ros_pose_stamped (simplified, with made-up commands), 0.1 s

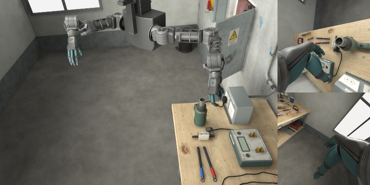R 630 77 425, 0 7 -100, 75 66 5, 96, tips 15 -12 123, 21 106 124, 4 106 125, -13 107 122. L 219 819 238, -36 37 -86, -93 -15 33, 76, tips 15 -1 124, 24 -92 125, 6 -92 125, -9 -41 66. Camera 1170 1260 1135, -49 -59 -64, -71 69 -9
right_pose: {position: {x: 0.6301, y: 0.0772, z: 0.4253}, orientation: {x: -0.409, y: -0.912, z: -0.031, w: 0.012}}
right_gripper: {position: 0.0960}
right_thumb: {thumb_x: 0.0149, thumb_y: -0.0120, thumb_z: 0.1231}
right_index: {index_x: 0.0211, index_y: 0.1056, index_z: 0.1242}
right_middle: {middle_x: 0.0039, middle_y: 0.1063, middle_z: 0.1253}
right_ring: {ring_x: -0.0125, ring_y: 0.1067, ring_z: 0.1216}
left_pose: {position: {x: 0.2187, y: 0.8188, z: 0.2380}, orientation: {x: -0.708, y: 0.654, z: 0.266, w: 0.016}}
left_gripper: {position: 0.0762}
left_thumb: {thumb_x: 0.0151, thumb_y: -0.0011, thumb_z: 0.1240}
left_index: {index_x: 0.0237, index_y: -0.0924, index_z: 0.1254}
left_middle: {middle_x: 0.0064, middle_y: -0.0923, middle_z: 0.1250}
left_ring: {ring_x: -0.0095, ring_y: -0.0405, ring_z: 0.0658}

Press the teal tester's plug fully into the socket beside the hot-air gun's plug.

right_pose: {position: {x: 0.6301, y: 0.0773, z: 0.4256}, orientation: {x: -0.409, y: -0.912, z: -0.031, w: 0.012}}
left_pose: {position: {x: 0.2387, y: 0.8209, z: 0.2366}, orientation: {x: -0.654, y: 0.716, z: 0.244, w: 0.026}}
left_gripper: {position: 0.0758}
left_thumb: {thumb_x: 0.0152, thumb_y: -0.0014, thumb_z: 0.1240}
left_index: {index_x: 0.0232, index_y: -0.0929, index_z: 0.1252}
left_middle: {middle_x: 0.0065, middle_y: -0.0921, middle_z: 0.1250}
left_ring: {ring_x: -0.0095, ring_y: -0.0405, ring_z: 0.0659}
